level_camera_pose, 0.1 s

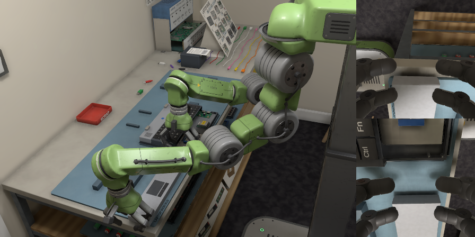R -47 821 1037, -4 99 -10, 92 0 -39, 40, tips 18 -28 131, 18 28 131, -18 28 131, -18 -28 131. L -186 820 706, 5 99 12, -92 0 39, 38, tips 18 27 131, 18 -27 130, -18 -27 130, -18 27 130. Base. Camera 1726, -3 55 83, 100 6 0
R488705509496599490592500461040t500500500i500500500m500500500r500500500 L453705426505599512408500539038t500500500i500500500m500500500r500500500 B500500500

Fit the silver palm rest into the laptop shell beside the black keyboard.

R488705509495599489592500461040i500501499 L454705426504599511408500539038
